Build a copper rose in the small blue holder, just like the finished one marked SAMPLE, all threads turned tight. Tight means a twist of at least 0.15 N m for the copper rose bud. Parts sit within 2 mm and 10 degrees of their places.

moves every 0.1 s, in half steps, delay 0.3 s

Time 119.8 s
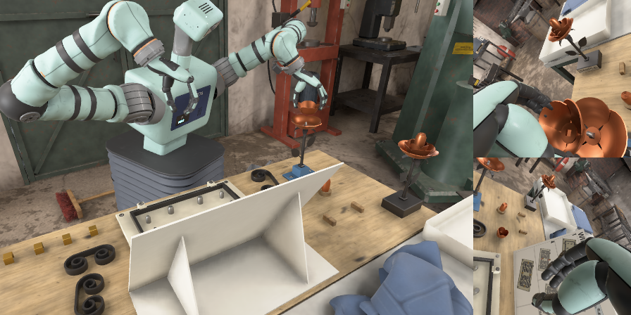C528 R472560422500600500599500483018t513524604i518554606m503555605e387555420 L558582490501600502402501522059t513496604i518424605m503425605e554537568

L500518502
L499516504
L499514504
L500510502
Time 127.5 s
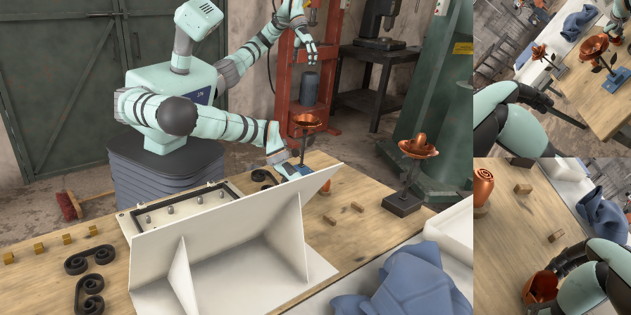C528 R544636444500600500570500428038t513512605i518563606m503562605e469564420 L563560554500600500450500586077t513506604i518416605m503416605e533554634

Rt501512498i499492498m500495499
hold
hold
R496486499i500492499
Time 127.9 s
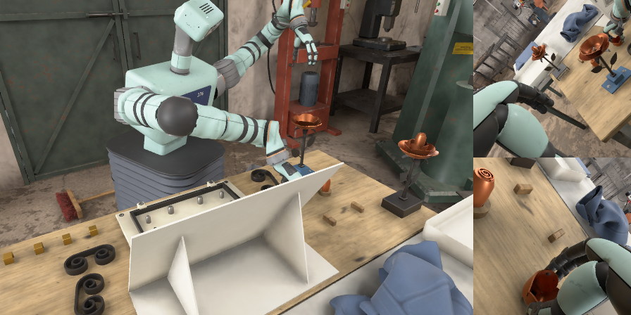C528 R544636444500600500570500428036t513514604i518563605m503563605e469564420 L563560554500600500450500586077t513506604i518416605m503416605e533554634

R496474499
R498458500500498500500
R500442502500494500500
R502426509500486500500
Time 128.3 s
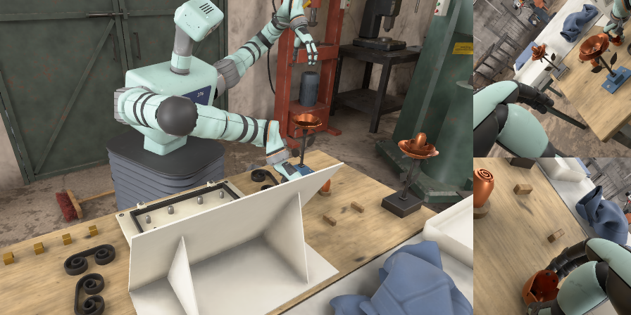C528 R543635444500600500570500428036t513514604i517562605m503562605e469563420 L563560554500600500450500586077t513506604i518416605m503416605e533554634

R504414513500476500500
R506402520500464500500
R508394522500454500500
R510392524500450498500
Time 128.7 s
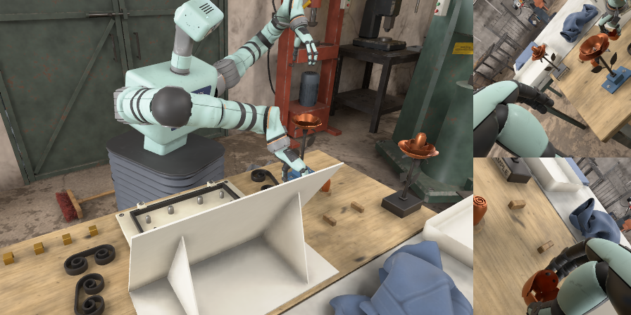C528 R544623444499600500574500432036t513514604i518562605m503562605e466557420 L563560554500600500450500586077t513506604i518416605m503416605e533554634

R509390526502450498500
R509390526502450500500
R511394529500450500500
R515408538500450500500
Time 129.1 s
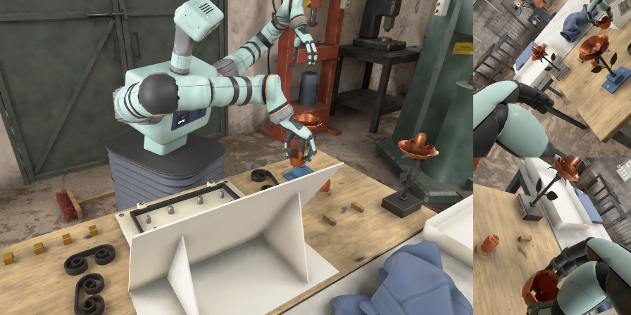C528 R546601449500600499592500460036t513514604i518562605m503562605e461551419 L563560554500600500450500586077t513506604i518416605m503416605e533554634

R521426549500448500500
R528458567500448500500
R533488580500450500500
R535510582500454498500
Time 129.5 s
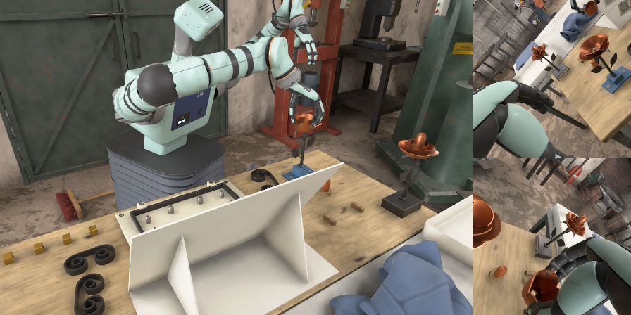C528 R549578457499600500600501498036t513514604i518562605m503562605e462547422 L563560554500600500450500586077t513506604i518416605m503416605e533554634

R532524578500458498500e554530535
R523524558500468498500e543522531
R513518537500478498500
R502510519
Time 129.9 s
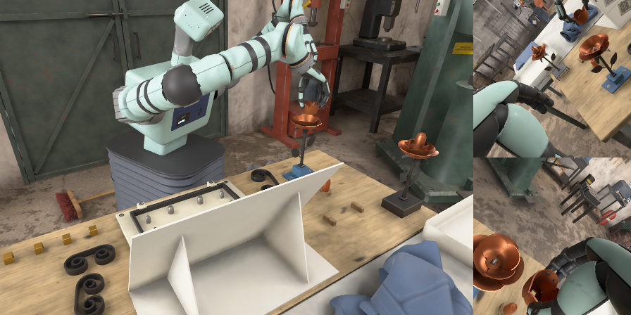C528 R557574473499600499593501536036t513514604i518562605m503562605e474550430 L563560554500600500450500586077t513506604i518416605m503416605e533554634

R497500504502498500500
hold
hold
R495500507
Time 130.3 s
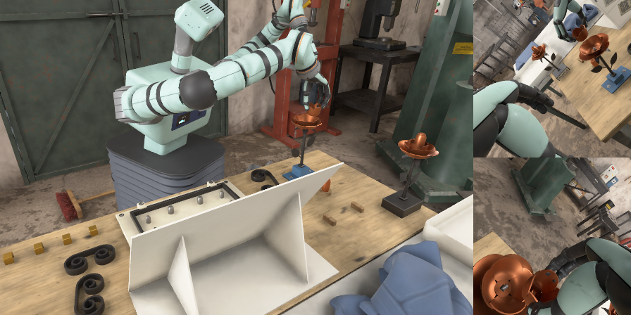C528 R561579483499600499586501552036t513514604i518562605m503562605e480553434 L563560554500600500450500586077t513506604i518416605m503416605e534554634

R489504514498502498500
R484508519498504498500
R484510521498504500500
R486514518
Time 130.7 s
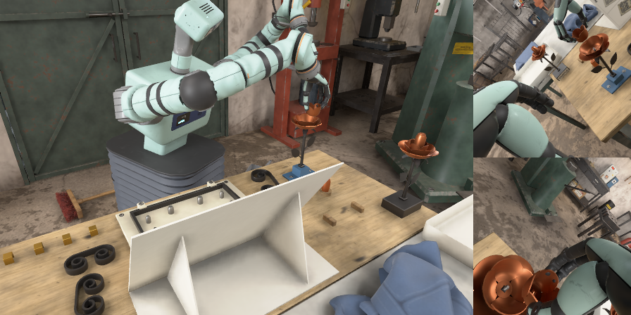C528 R561579483499600500585501552036t513514604i518562605m503562605e480553434 L563560554500600500450500586077t513506604i518416605m503416605e533554634

R490518510
R493518505
R496518501500502500500
R496516499
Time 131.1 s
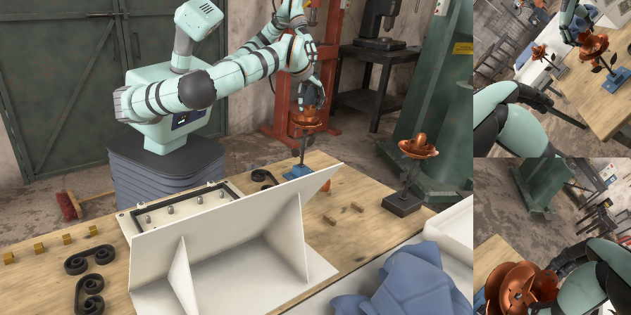C528 R558582488500600499587501550036t513514604i518562605m503562605e480553434 L563560554500600500450500586077t513506604i518416605m503416605e533554634

R498514500
R498510500
R496504499
R496500499
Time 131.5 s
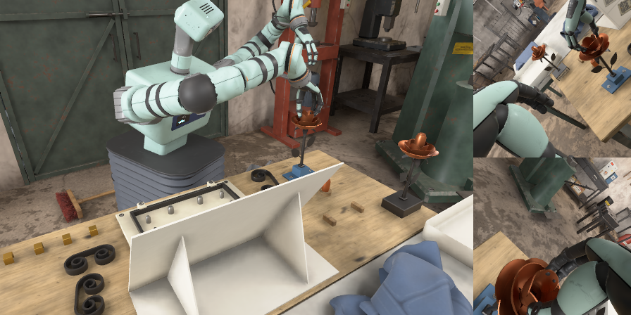C528 R558587488500600498587501549036t513514604i518562605m503562605e480555433 L563560554500600500450500586077t513506604i518416605m503416605e534554634

hold
hold
Rt500509499i500494499m501497499
Rt500503500i500498500m500499500
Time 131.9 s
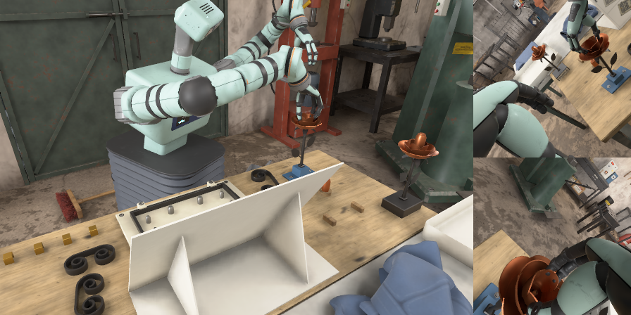C528 R558589488500600499587501549036t513514604i518562605m503562605e480556433 L563560554500600500450500586077t513506604i518416605m503416605e533554634

Rt500499500i500501500m500501500
Rt500499500i500502500m500501500
Rt500498500i500502500m500502500
R496496499t500497500i500503500m500503500
Ri500503500
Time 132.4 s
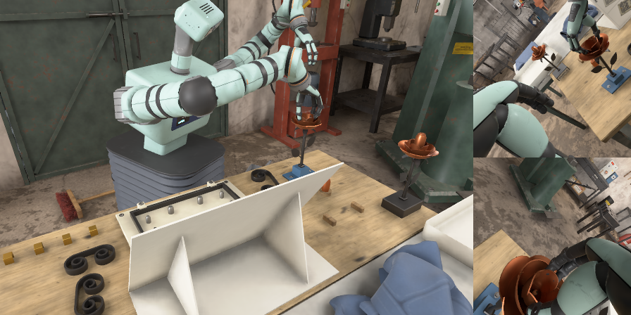C528 R558589488500600498587501549038t512512605i518563605m503562605e480556433 L563560554500600500450500586077t513506604i518416605m503416605e533554634

Rt500496500i500504500
Rm500502500
Rt500495500m500502500
Ri500503500m500503500
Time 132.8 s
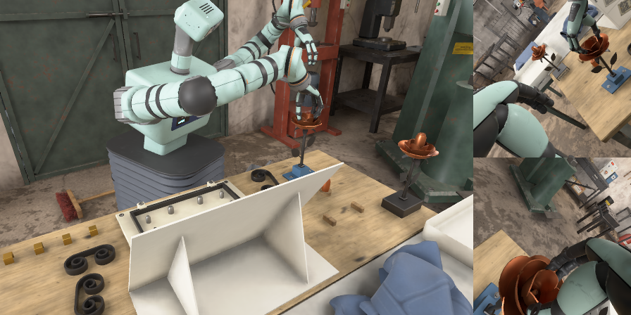C528 R558589488500600499587501549040t512512604i518565605m503564605e480556433 L563560554500600500450500586077t513506604i518416605m503416605e533554634

R498496500t500494500i500504500
R498494500t501500500m500501500
R496486501t500502500m500499500
R496476499t500503500i500499500
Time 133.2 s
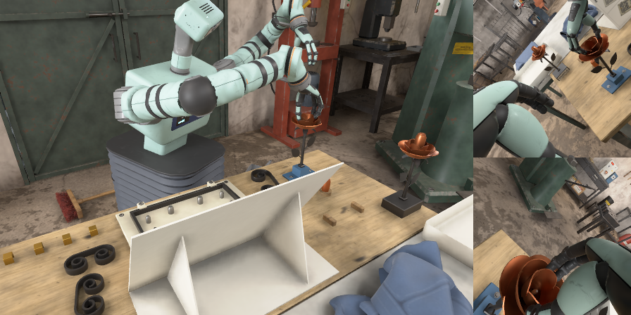C528 R558589488500600499587501549045t512509604i518567605m503566605e480556433 L563560554500600500450500586077t513506604i518416605m503416605e533554634

R499462496m500501500
R505452487t500503500i500497500m500498500
R514446468t500503500i500499500m500499500
R524448448500498500500t500507500i500496500m500497500
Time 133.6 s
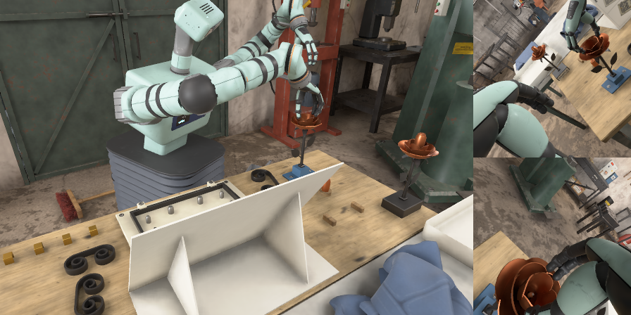C528 R558586488500600498587501549046t513509604i518569605m503566605e480555433 L563560554500600500450500586077t513506604i518416605m503416605e533554634

R531472433t500501500i500499500m501500500
R535502425500498498500t500504500i500497500m500499500
R531544435500498498500t500499500i500499500
R521580453
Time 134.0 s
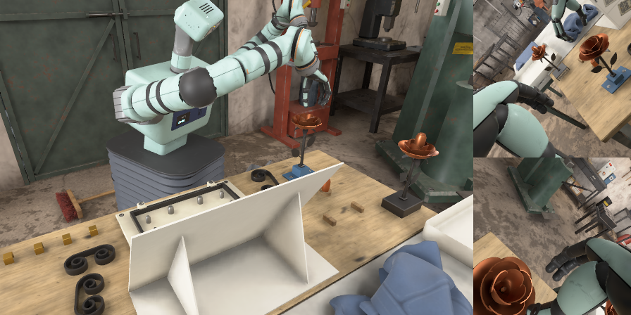C528 R562576481499600499587501550041t513513605i518567605m503565605e480552435 L563560554500600500450500586077t513506604i518416605m503416605e533554634

R515602466500498498500t500499500
R510612471e501566482
R507612475e500562488
R506602479e503560494
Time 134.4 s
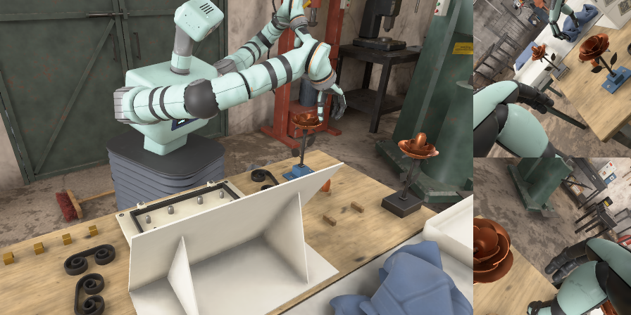C528 R569585468499600499586501551038t513514605i518564605m503564605e483560434 L563560553500600500450500586077t513506604i518416605m503416605e534554634

R505578485500498500500
R502552490
R499524496500500498500
hold
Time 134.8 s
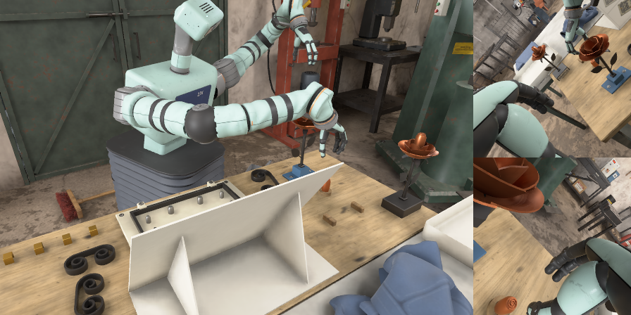C528 R572610462500600500585500552038t513514605i518564605m503564605e482574431 L563560554500600500450500586077t513506604i518416605m503416605e533554634

hold
hold
R498508502
R497520504
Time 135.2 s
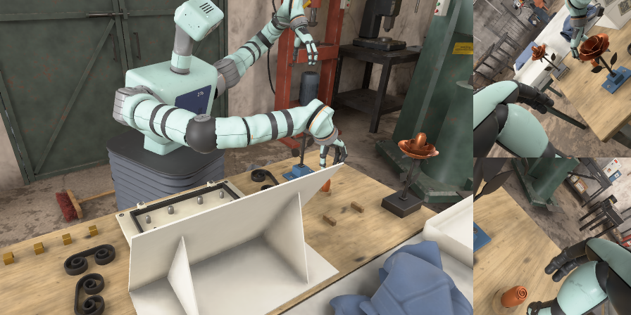C528 R573618461500600500585500553038t513514605i518564605m503564605e482579430 L563560554500600500450500586077t513506604i518416605m503416605e533554634

R497532506
R495542505
R495542505
R495536503
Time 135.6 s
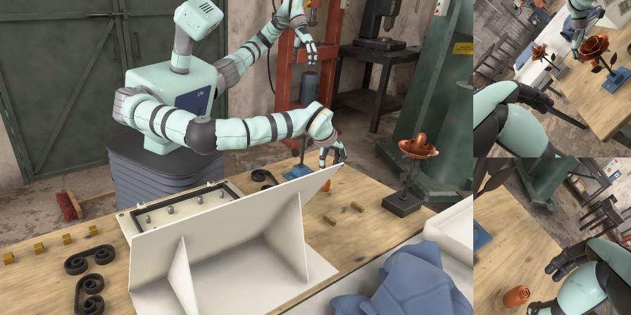C528 R573620461500600500585500552038t513514605i518564605m503564605e482580430 L563560554500600500450500586077t513506604i518416605m503416605e533554634

R498528502
R498516500
R496506499
hold
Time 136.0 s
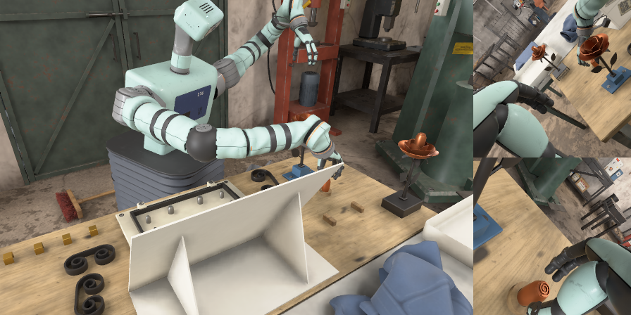C528 R572630462500600500585500553038t513514605i518564605m503564605e482586430 L563560554500600500450500586077t513506604i518416605m503416605e533554634

hold
hold
Rt500505500i500495500m500496500
hold
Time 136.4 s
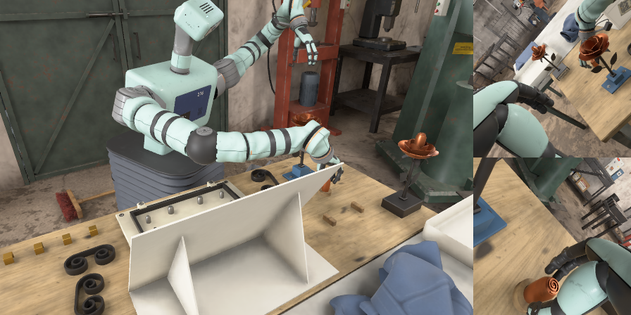C528 R572632462500600500585500553038t513514605i518564605m503564605e482587431 L563560554500600500450500586077t513506604i518416605m503416605e533554634

Rt500505500i500495500m500496500
Rt500505500i500495500m500496500
Rt500504500i500495500m500496500
Rt500504500i500495500m500496500
Rt500505500i500495500m500496500
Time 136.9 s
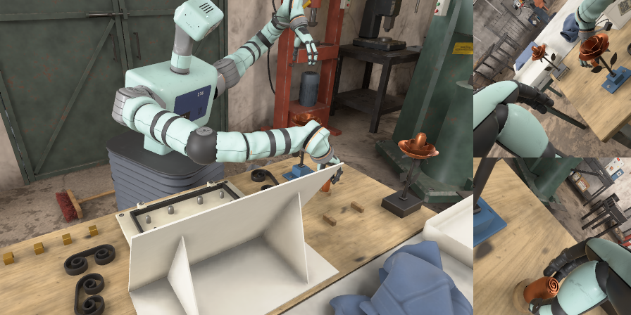C528 R572632462500600500585500553029t513518605i518559605m503560605e482587431 L563560554500600500450500586077t513506604i518416605m503416605e533554634

Rt500505500i500495500m500496500
Rt500499500i500500499m500496501
Rt500499499i500500499m500496500
Rm500495500
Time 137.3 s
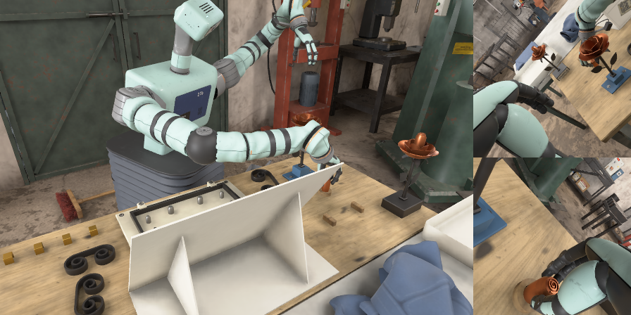C528 R572632462500600500585500553021t513522605i518555606m503556605e482587431 L563560554500600500450500586077t513506604i518416605m503416605e533554634

Rt500503499m500499499
Rt500508499i500497500
Rm500500499
Rm500498499
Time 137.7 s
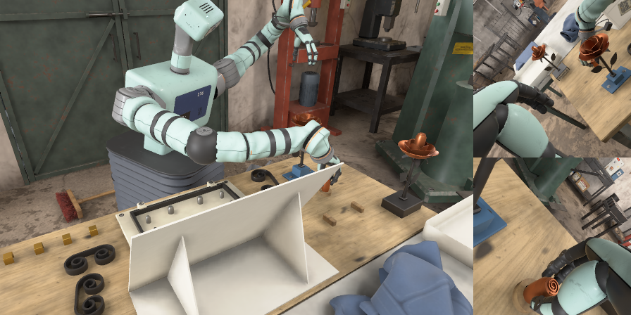C528 R573632462500600500585500553020t513520604i518555605m503552606e482587431 L563560554500600500450500586077t513506604i518416605m503416605e533554634

Rt500507499i499496499
Rt501507498i499495498m501496499
hold
hold
R498486502t500508498m500498499
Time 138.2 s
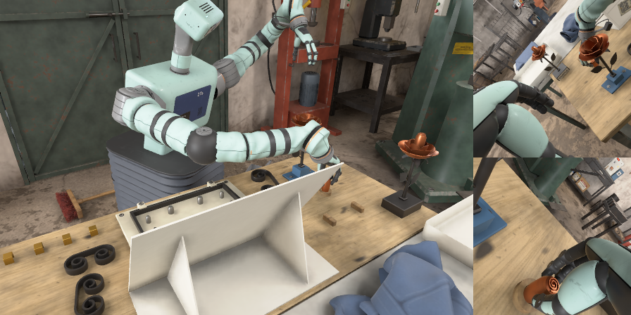C528 R572632462500600500585500553018t513523605i518555606m503553605e482587431 L563560554500600500450500586077t513506604i518416605m503416605e533554634

R496472501
R496454501500498500500
R496436501500496500500
R495420505500492500500t501509498i500495499m500497499
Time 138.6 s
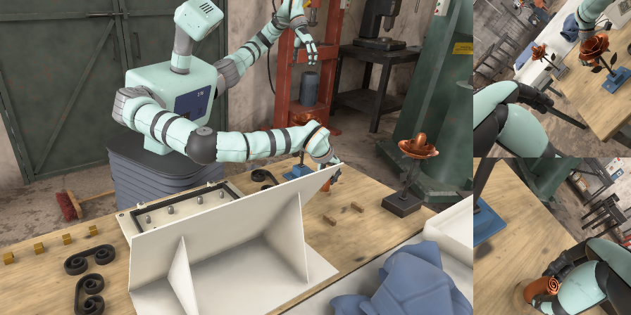C528 R573632462500600500585500553018t513523604i517554605m504552605e482587431 L563560554500600500450500586077t513506604i518416605m503416605e533554634

R494408511500486500500t501510498i500494499m500496499e512452512
R493396515500480500500t501511497i500493498
R491386517500476500500
R490384518500474500500
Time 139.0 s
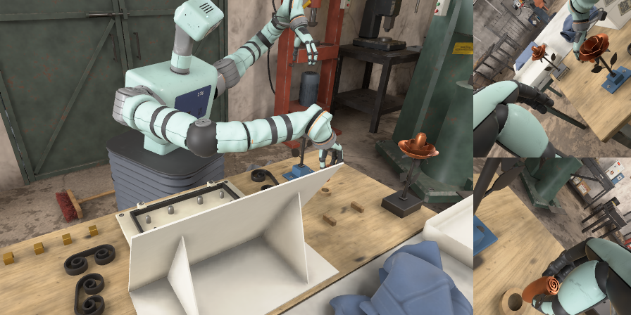C528 R572619463500600500583500555018t512523604i517555605m503553605e483580431 L563560554500600500450500586077t513506604i518416605m503416605e533554634

R490386522500472500500
R486396528500472500500
R482410539500474500500
R477438555500476500500
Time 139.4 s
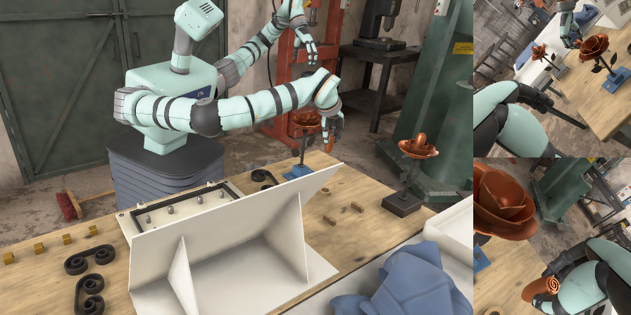C528 R571595466500600500572500569017t512524604i518554605m503552605e486568436 L563560554500600500450500586077t513506604i518416605m503416605e533554634

R473464564500478500500
R476480559500482500500
R481490543500488500500
R488496522502494500500e505494507
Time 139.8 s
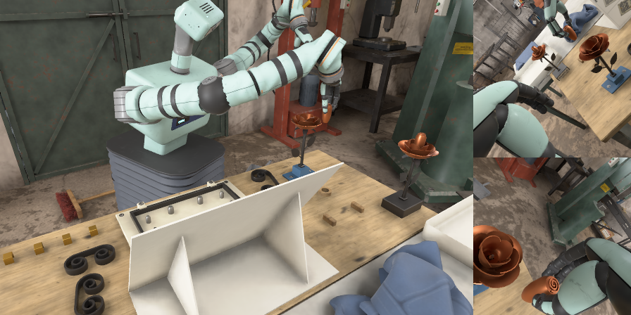C528 R568577475500600500557500583017t512524604i518554605m503552605e489559444 L563560554500600500450500586077t513506604i518416605m503416605e533554634

R493498507
hold
R496496499500500500500
hold
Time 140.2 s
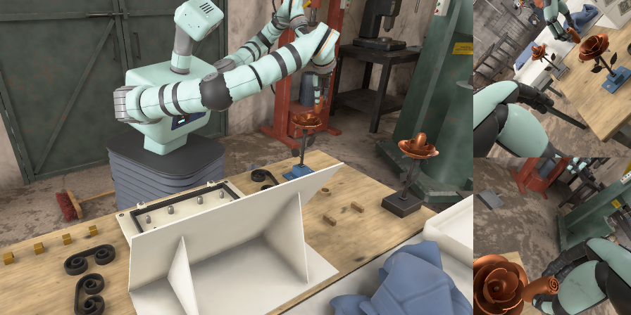C528 R564575485500600500548500588017t512524604i518554605m503552605e490557446 L563560554500600500450500586077t513506604i518416605m503416605e533554634

hold
R489500502
R482504507
R474508509500500498500
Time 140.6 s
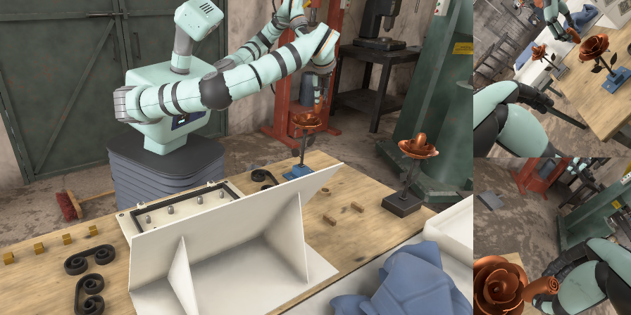C528 R564575485500600500548500588017t512524604i518554605m503552605e490557446 L563560554500600500450500586077t513506604i518416605m503416605e533554634

R469512512498500498500
R473514511
R480516508
R489518504
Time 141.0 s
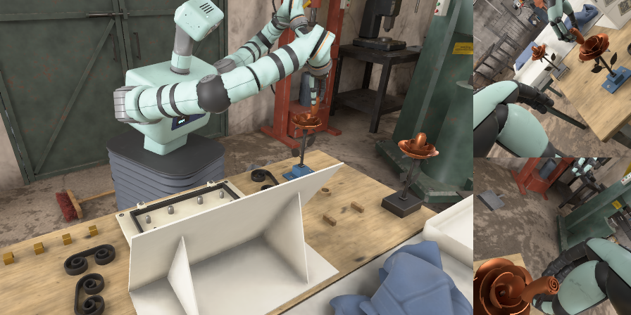C528 R562576487501600500548500588017t512524604i518554605m503552605e488558442 L563560554500600500450500586077t513506604i518416605m503416605e533554634

R494518501
R496514501t502510498
R496512499
R496508499
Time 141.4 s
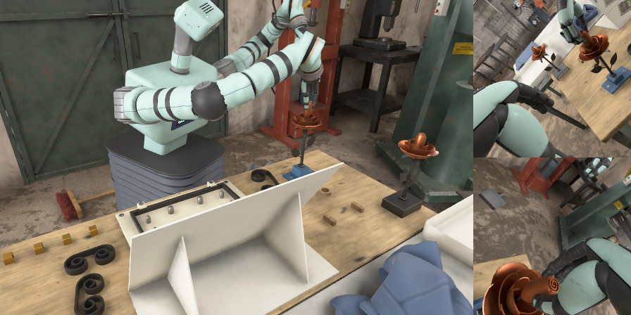C528 R558581488501600499548500588017t512524604i518554605m503552605e486561438 L563560554500600500450500586077t513506604i518416605m503416605e533554634

R496504499
hold
hold
hold
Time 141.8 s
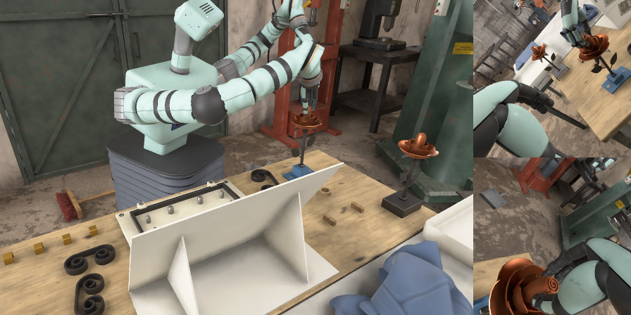C528 R558585488501600499548500588017t513523605i518554605m503552605e486563437 L563560554500600500450500586077t513506604i518416605m503416605e533554634

R498498500502504500500t501512497i499492498
R498498500502512502500i499491497m501496498
R496498499500528502500t501513496
R496496499500544500500
R496496499500566500500
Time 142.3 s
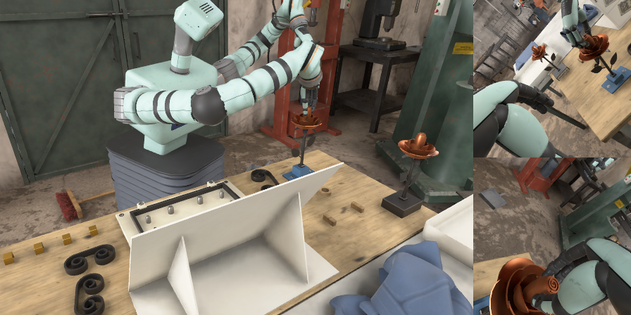C528 R558585488501600500549500587017t513523605i518554605m503552605e486564437 L563560554500600500450500586077t513506604i518416605m503416605e533554634

R496496499500586500500
R496496501500592500500
R496496501500594500500
R498496500500594500500
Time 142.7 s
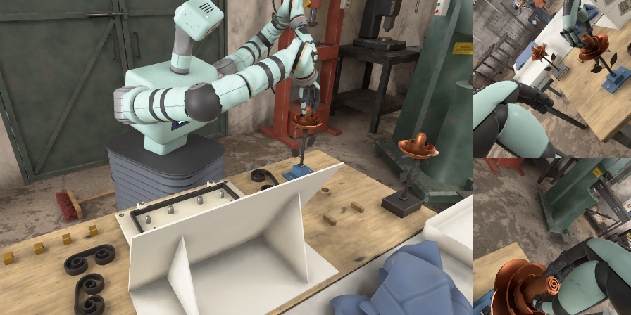C528 R558585488499600500576501565017t512523604i517554605m504552605e482559434 L563560554500600500450500586077t513506604i518416605m503416605e533554634

R498496500498594500500
R496496499498596500500
R496496499498596500500
R498496500498594500500t504513497i500492498
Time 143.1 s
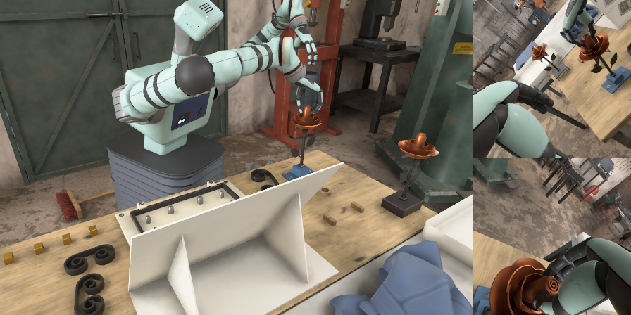C528 R558585488499600501600501499017t512523604i517554605m504552605e478543438 L563560554500600500450500586077t513506604i518416605m503416605e533554634

R498496502498592500500
R496496501498586500500
R496496501498574500500t502510498i500494498m500497499
R498496502498550502500t500503499i500498499m500499499
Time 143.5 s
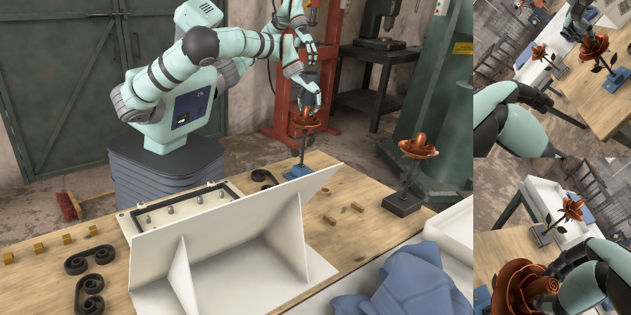C528 R558585488500600501574501433017t512523604i517554605m504552605e481531457 L563560554500600500450500586077t513506604i518416605m503416605e533554634

R498496502500526502500t499499500i499500500m500501500
R496496501500506500500t500499500i499501500m500501500
R496496501498490500500t500498500i500502500m500502500
R496496499500474500500t500498500i500503500m500503500
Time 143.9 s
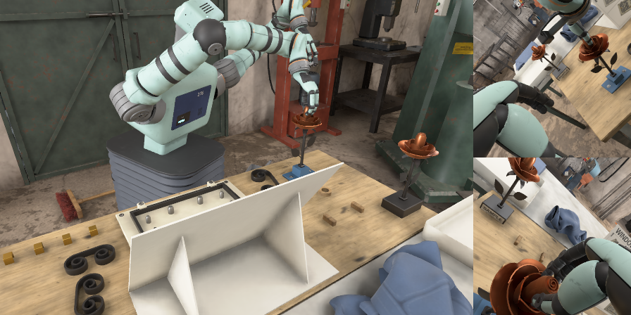C528 R558585488500600500528500404018t513523605i518554605m504552605e485530475 L563560554500600500450500586077t513506604i518416605m503416605e534554634

R496498499500456500500t500497500i500504500m500504500
R496498499500432500500i500503500m500504500
R496498499502412500500i500501500m500503500e480512404
R496498497502404500500m500502500
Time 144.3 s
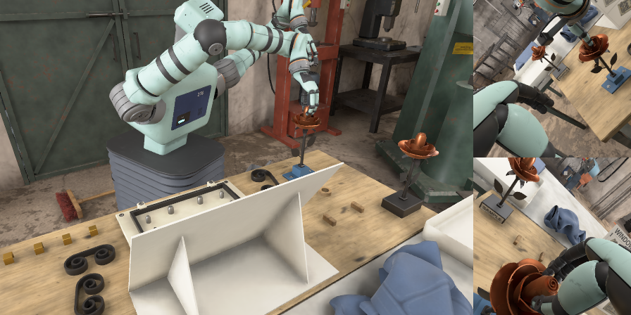C528 R558585488500600500534500406022t512521605i518556605m504554605e484530474 L563560554500600500450500586077t513506604i518416605m503416605e534554634

R496498497500404498500
R496496499502404498500t501500500m500501500
R496496499502402500500i500501500
R498498498500402500500
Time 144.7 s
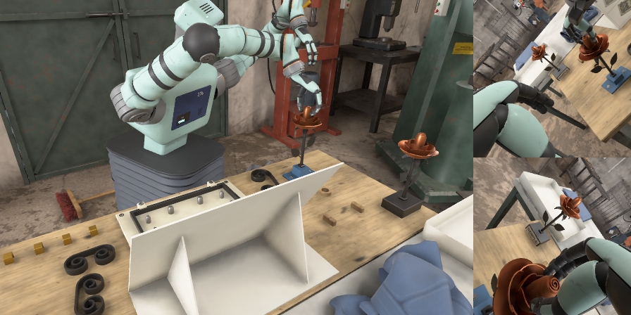C528 R558585488499600500583500444028t512519605i518559605m504559605e480532454 L563560554500600500450500586077t513506604i518416605m503416605e534554634

R498498498502402500500
R498498498502402500500
R498498498502404500500t500504500i500498500m500498500
R496498499502414500500t500506500i500496500m500495500
